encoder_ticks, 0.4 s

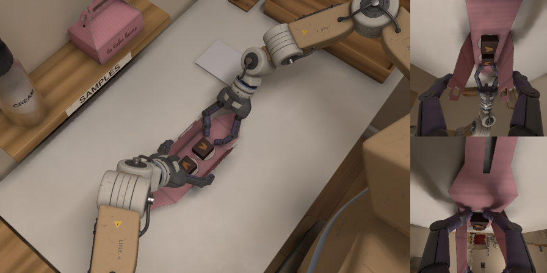R joints 102 21 -121 83 -22 24 -14, 474 -39 15, 2 65 -76, -100 2 -1, 18, tips 0 -20 145, 0 15 145. L joints 101 34 -93 94 -54 25 -21, 442 80 105, -1 -65 -76, 100 -1 -1, 111, tips 0 71 147, 0 -56 147. Torso joints 374. Base. Camera 185 349 1003, 28 -34 -90, -75 -66 2
3213,2288,667,2997,1792,2326,1892,18,0,-20,145,0,15,145,3196,2438,995,3114,1435,2327,1807,111,0,71,147,0,-56,147,374,0,0,2048

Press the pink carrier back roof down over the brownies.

3216,2270,662,2988,1773,2330,1902,34,0,-25,147,0,26,147,3200,2424,990,3079,1432,2341,1791,64,0,46,147,0,-30,146,374,0,0,2048
